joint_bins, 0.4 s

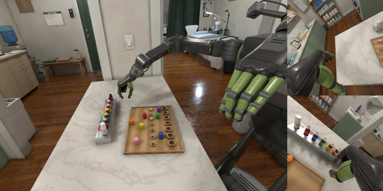R joints 97 70 -105 93 -120 54 -126, 557 -442 108, 4 -2 -100, 94 -33 5, 12, tips 15 28 124, 15 66 125, 7 43 72, -10 41 63, -21 38 57. L joints 113 41 -77 113 82 -97 71, 447 128 336, 0 0 -100, -100 0 0, 96, tips 15 12 123, 21 -106 124, 4 -106 125, -13 -107 122, -28 -104 102. Torso joints 452. Base. Camera 746 290 511, -33 -81 -48, -91 41 -6

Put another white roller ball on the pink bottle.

115 167 126 205 91 132 159 33 128 128 128 128 128 128 127 128 129 128 128 129 128 128 129 128 128 128 128 128 128 128 255 128 128 128 128 128 128 128 128 128 128 128 128 128 128 128 128 128 128 128
